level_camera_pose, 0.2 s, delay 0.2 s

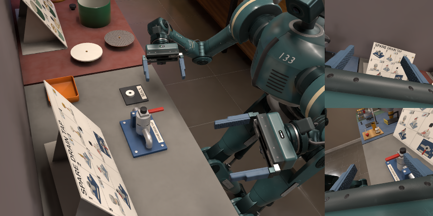R 55 748 954, 14 32 -94, -99 2 -14, 110. L 164 549 471, -98 15 -15, -17 -19 97, 110. Base. Camera 1715, 4 68 73, 100 -6 0
R514687488514532406401502486110 L541637368402515485483481597110 B500500500

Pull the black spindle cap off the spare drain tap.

R512688473511553416401517497110
